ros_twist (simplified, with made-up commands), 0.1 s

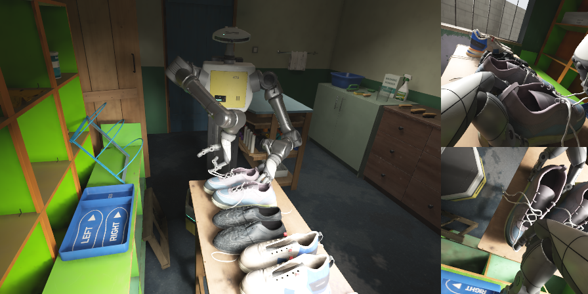R 655 -118 336, 0 -82 -57, 9 57 -81, 52, tips 10 0 134, 16 91 136, 7 47 80, -11 43 71. L 648 80 237, 7 -78 -63, -100 -7 -3, 66, tips 11 -5 134, 27 -87 136, 8 -88 135, -11 -91 131. Base. Camera 1611 -123 869, -90 6 -43, 4 100 5

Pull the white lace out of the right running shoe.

right_twist: {linear: {x: 0.001, y: -0.024, z: -0.024}, angular: {x: 0.00, y: 0.00, z: 0.00}}
right_gripper: {position: 0.056}
right_thumb: {thumb_x: 0.000, thumb_y: 0.000, thumb_z: 0.000}
right_index: {index_x: 0.000, index_y: 0.031, index_z: -0.005}
right_middle: {middle_x: 0.000, middle_y: 0.000, middle_z: 0.000}
right_ring: {ring_x: 0.000, ring_y: 0.000, ring_z: 0.000}
left_twist: {linear: {x: 0.000, y: 0.000, z: 0.000}, angular: {x: 0.00, y: 0.00, z: 0.00}}
left_gripper: {position: 0.051}
left_thumb: {thumb_x: 0.000, thumb_y: 0.010, thumb_z: 0.000}
left_index: {index_x: 0.000, index_y: 0.000, index_z: 0.000}
left_middle: {middle_x: 0.000, middle_y: 0.000, middle_z: 0.000}
left_ring: {ring_x: 0.000, ring_y: 0.000, ring_z: 0.000}
cmd_vel: {linear: {x: 0.000, y: 0.000}, angular: {z: 0.00}}
